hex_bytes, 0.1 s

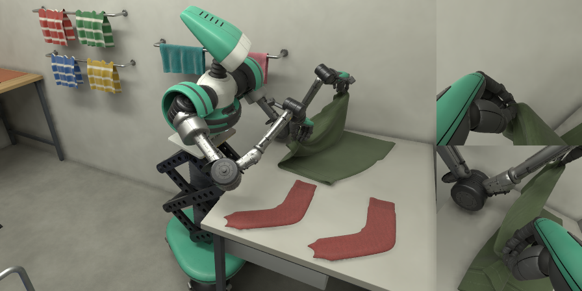R 284 646 1163, -8 99 13, 63 -6 77, 0, tips 15 47 121, 20 58 126, 4 55 125, -13 51 122, -28 54 109. L 542 551 1404, 30 90 32, -61 44 -66, 0, tips 18 -49 121, 21 -60 126, 4 -50 124, -13 -49 122, -28 -51 110. Base. Camera 976, -2 50 87, 100 4 0

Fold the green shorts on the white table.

7C18087FC803822804FFF8008008008008008008008008008008008008008008008577FE8217DB7EA81AFFF800800800800800800800800800800800800800800800800800800
